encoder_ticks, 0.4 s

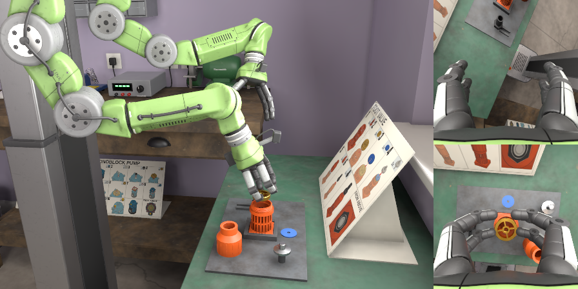R joints -18 -23 35 84 150 84 -101, 489 -87 118, 44 4 -90, 10 -100 0, 19, tips 18 -19 129, 18 15 128, -18 26 131, -18 -26 131. L joints 21 -31 77 57 139 157 127, 404 214 235, -8 -46 -88, -89 -37 27, 126, tips 18 74 147, 18 -74 147, -18 -74 147, -18 74 147. Torso joints 829. Base. Camera 536 -963 564, -18 92 -34, 98 18 -3
1839,1787,2449,3009,3752,3008,901,19,18,-19,129,18,15,128,-18,26,131,-18,-26,131,2287,1700,2925,2698,3627,3834,3488,126,18,74,147,18,-74,147,-18,-74,147,-18,74,147,829,0,0,2048

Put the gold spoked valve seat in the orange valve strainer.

1850,1833,2456,2949,3742,3081,857,19,18,-20,129,18,16,128,-18,16,127,-18,-16,127,2287,1701,2925,2698,3627,3834,3488,126,18,74,147,18,-74,147,-18,-74,147,-18,74,147,829,0,0,2048
